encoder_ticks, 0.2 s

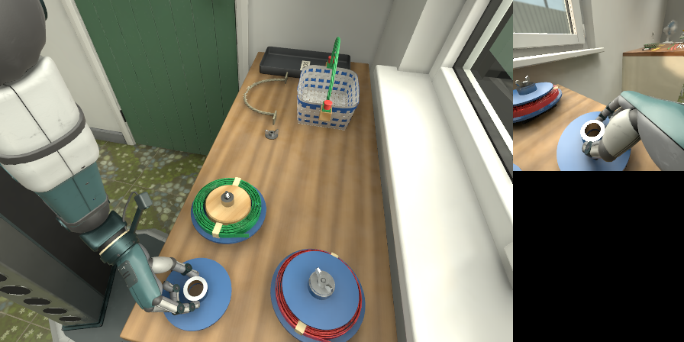R joints 43 99 108 -83 60, 376 -243 28, 72 4 -69, 6 -100 0, 23, tips 15 20 124, 15 72 125, 7 44 69. Torso joints 880. Camera 471 -427 552, 8 66 -75, 99 -10 1
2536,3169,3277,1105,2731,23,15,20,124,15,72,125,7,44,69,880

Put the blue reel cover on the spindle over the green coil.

2519,3093,3370,1094,2731,8,16,36,121,17,56,122,6,44,67,880
